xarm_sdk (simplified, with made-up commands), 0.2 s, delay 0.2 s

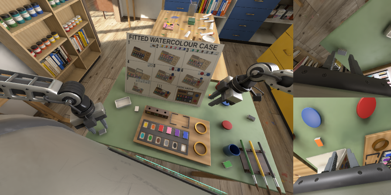R 482 -176 62, -2 30 -95, -100 -7 1, 32. L 181 270 40, -15 -15 -98, 72 -69 0, 42. Base. Head 20 56. Camera 107 24 509, 53 19 -83, 34 -94 0
right.set_servo_cartesian([481.7, -176.4, 62.3, 179.7, 17.4, -86.3])
right.set_gripper_position(245)
left.set_servo_cartesian([181.2, 270.2, 39.8, 180.0, 12.1, 46.1])
left.set_gripper_position(323)
base.move(0.0, 0.0, 0.0)
head.move(20.0, 56.0)

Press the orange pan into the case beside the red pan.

right.set_servo_cartesian([551.0, -206.5, 50.7, 180.2, 21.8, -85.7])
left.set_servo_cartesian([181.1, 270.3, 39.7, 180.0, 12.1, 46.1])
head.move(19.9, 55.9)
